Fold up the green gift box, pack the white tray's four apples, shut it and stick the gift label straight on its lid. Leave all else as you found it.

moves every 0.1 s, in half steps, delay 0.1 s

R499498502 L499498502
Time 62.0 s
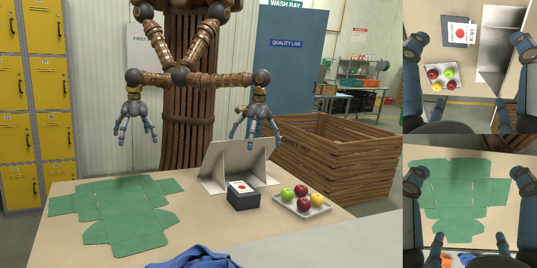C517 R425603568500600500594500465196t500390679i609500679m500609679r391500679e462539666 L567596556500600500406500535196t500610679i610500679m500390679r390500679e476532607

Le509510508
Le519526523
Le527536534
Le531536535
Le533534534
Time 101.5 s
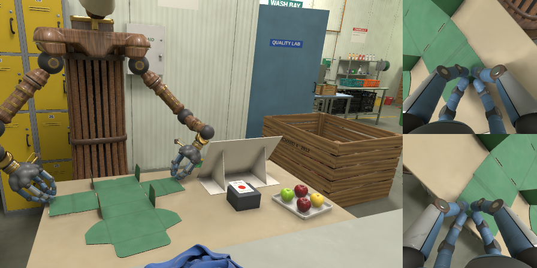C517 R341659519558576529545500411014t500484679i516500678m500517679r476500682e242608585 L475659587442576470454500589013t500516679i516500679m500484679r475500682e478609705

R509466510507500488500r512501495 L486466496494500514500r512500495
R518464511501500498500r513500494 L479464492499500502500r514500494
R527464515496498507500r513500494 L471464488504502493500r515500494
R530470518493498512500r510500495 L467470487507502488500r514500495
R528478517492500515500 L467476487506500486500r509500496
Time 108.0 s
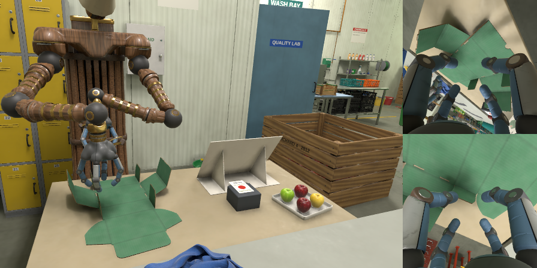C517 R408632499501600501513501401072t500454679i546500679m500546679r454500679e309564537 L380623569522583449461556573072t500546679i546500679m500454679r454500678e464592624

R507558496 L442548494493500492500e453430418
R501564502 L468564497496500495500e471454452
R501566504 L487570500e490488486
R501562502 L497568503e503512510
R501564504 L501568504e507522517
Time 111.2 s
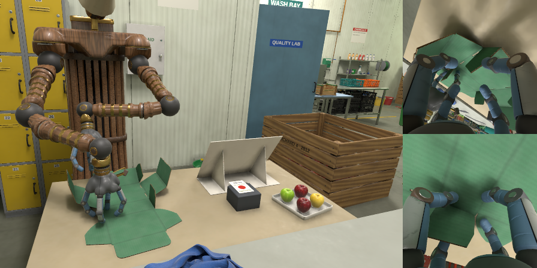C517 R409664497501600500512500401071t500455679i546500679m500546679r454500679e317577544 L379637548522588457460548578071t500544678i546500679m500454679r454500678e463570608

Rt500498501i501501501 L530506447515500508500
L527510450515500508500t500502501
Ri501500501 L524514455512500507500t500504502
L522516460512500507500t500505502e499496498
L515514473507500504500t500506502
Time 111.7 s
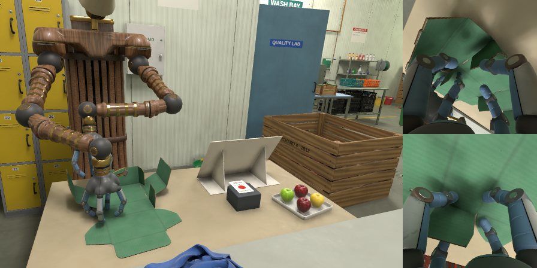C517 R409664497501600500512500401071t500454679i546501679m500545679r454500679e317577544 L385639536515594470457534584067t500541677i546500679m500454679r454500678e465569608

L507510490502500501500t500507502
R497512505i501500500m500502501 L491498519493500496500t500507502
R497510505 L479488542483500492500
R497504505i501499500 L470488555480502489500t500508503e501504502
R497492503503498503500m499502501 L471494558480500489500t500508503e493506498
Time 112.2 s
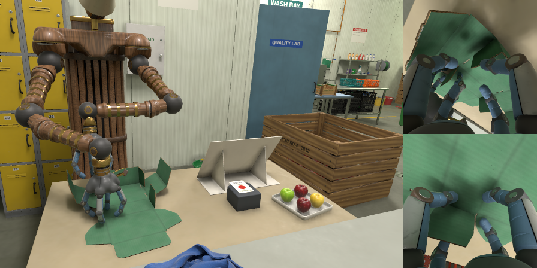C517 R409664497501600500512500401071t500454679i546501679m500545679r454500679e317577544 L385638536515594469457535583069t500542678i546500679m500454679r454500678e465568608

R494470500513486509500i500499500 L473502556480500489500t500509503e489510497
R493448496525476515500t500501500m499500500 L475508549483500490500e484514496
R495446497528474517500i499500500m500499499 L482512537485500492500t500508502e484512496
R496456501523478514500t500501499 L490512524490500495500
R496474501513488509500 L497508511494500495500
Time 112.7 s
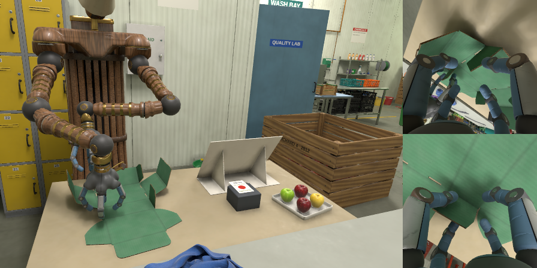C517 R408656497490598514526517405073t500454679i547500679m499547679r454500679e328568543 L378637549522586454461551577073t500546679i546500679m500454679r454500678e463570607

L499504504
R497496503500500500500 Lt500500501
Lt500499500
Lt500497499
Lt500496498
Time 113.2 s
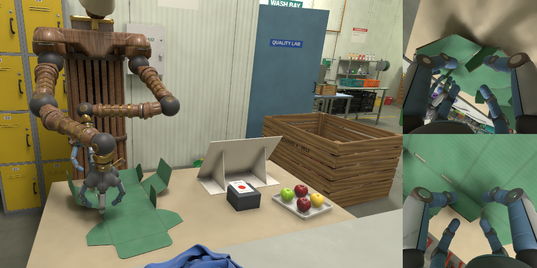C517 R407652497486597520530523407072t500454679i546500679m499546679r454500679e333565544 L378638550524585453462553576078t500551681i546500679m500454679r454500678e462571607

Lt500496498
L499500502t500497499
R497500505 L499502504
hold
hold
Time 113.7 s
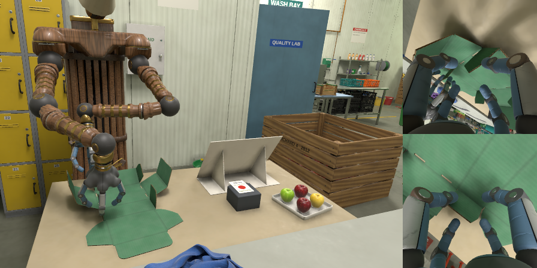C517 R407653497486597520530523407072t500454679i546500679m499546679r454500679e333565544 L378638550524585452462553576072t500546679i546500679m500454679r454500678e462571607

hold
R500498506 L503500495500498500500
R500500513500498500500 L505500490
R496500514 L504500493
R494496514 L503502497
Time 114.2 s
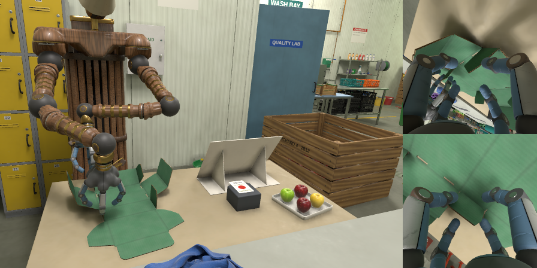C517 R407653498486597519531523408073t500454679i546500679m499547679r454500679e332566544 L379639549524585453461553575072t500545678i546500679m500454679r454500678e462571607

R492488517497496505500 Lt500500501
R492480521495494512500m500496499 L504504499t500501501
R489474526496492516500m500494499
R488472529497490518500m500492499 L504504499498498499500
R487472533498498513500m500489498e501488496 Lt500504502
